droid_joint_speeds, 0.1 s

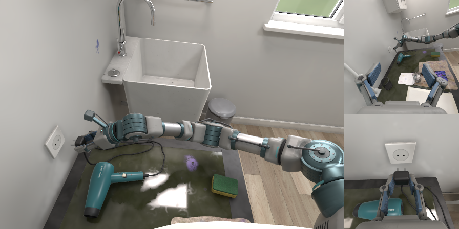R joints 69 38 -34 80 -149 65 26, 777 -360 918, 84 -8 -54, -9 -100 0, 35. L joints 66 57 -6 97 -48 80 -52, 482 282 1169, 22 -97 -14, -93 -16 -33, 96. Torso joints 213. Base. Camera 534 49 1479, -8 -71 -70, -100 3 9

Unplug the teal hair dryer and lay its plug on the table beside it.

[-0.06, 0.12, 0.00, 0.18, 0.14, -0.02, -0.14, 1.00, 0.00, 0.00, 0.00, 0.01, 0.00, 0.00, 0.00, 0.00, 0.000, 0.000, 0.000, 0.00]
